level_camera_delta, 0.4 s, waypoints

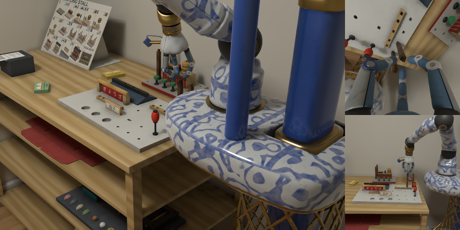R 27 481 1329, 15 98 15, 72 -21 66, 28, tips 0 -22 147, 19 11 147, -19 11 146. Base. Camera 647, 1 43 90, 100 -1 0

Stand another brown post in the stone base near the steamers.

R500539500499499500500t500501500i500500500m500500500
